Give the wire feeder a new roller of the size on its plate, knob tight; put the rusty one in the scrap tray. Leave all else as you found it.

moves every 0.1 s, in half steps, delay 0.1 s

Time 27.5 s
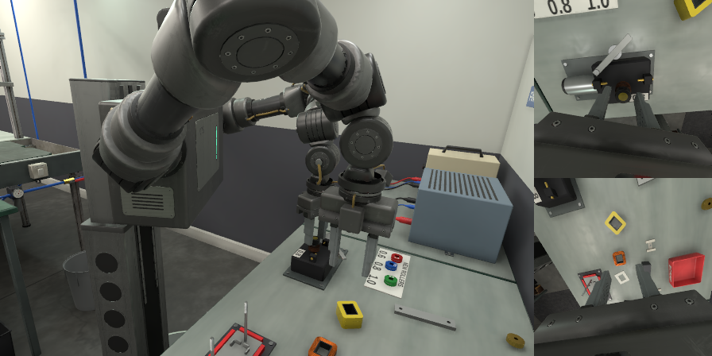C518 R535577359500600501587500450044e494487317 L532599422500600500415500447041e537510480

L498504500500626500500
L500500500500630500500
L500500500500630500500e487470494
L500498500500630500500
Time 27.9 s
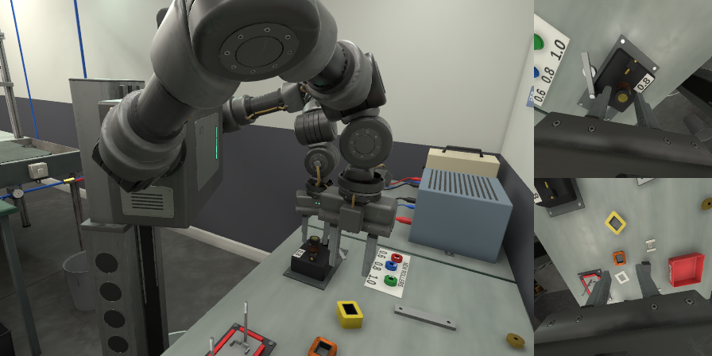C518 R535577359500600501587500450044e494487317 L532600422500600500405500532041e534504478

L500498502500630500500
L500498500500628500500e485472494
L500500500500630500500
L500500500500630500500
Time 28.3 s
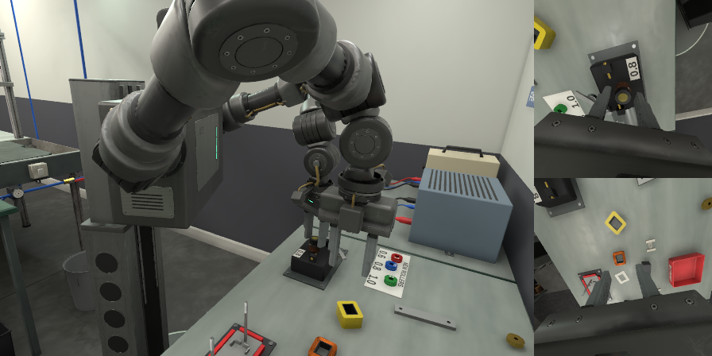C518 R535577359500600500587500450044e494487317 L532600422500600500466500594041e531499476

L498500500500630502500e483472489
L500498500500628502500
L500498500500630500500
L500500502498630500500e492488497
